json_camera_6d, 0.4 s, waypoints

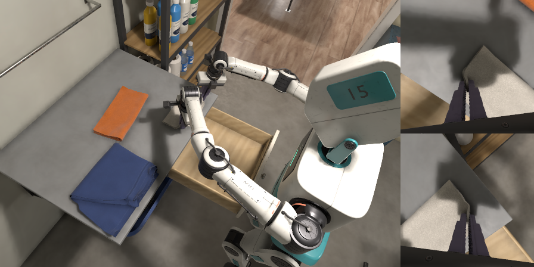R 7 -177 1337, -29 49 82, 93 -6 37, 6. L -81 -39 1234, -17 41 89, -32 -88 34, 8. Base. Camera 1201, 12 -54 -83
{"right": {"position": [0.007, -0.177, 1.337], "rotation": [-0.225, -0.871, 0.436, 0.929, -0.058, 0.365], "gripper": 0.006}, "left": {"position": [-0.081, -0.039, 1.234], "rotation": [-0.930, 0.232, -0.285, -0.325, -0.881, 0.344], "gripper": 0.008}, "base": [0.000, 0.000, 0.000]}

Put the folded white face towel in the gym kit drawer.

{"right": {"position": [0.029, -0.211, 1.252], "rotation": [-0.185, -0.835, 0.519, 0.932, 0.019, 0.363], "gripper": 0.007}, "left": {"position": [-0.059, -0.074, 1.150], "rotation": [-0.905, 0.287, -0.315, -0.376, -0.885, 0.275], "gripper": 0.008}, "base": [0.000, 0.000, 0.000]}
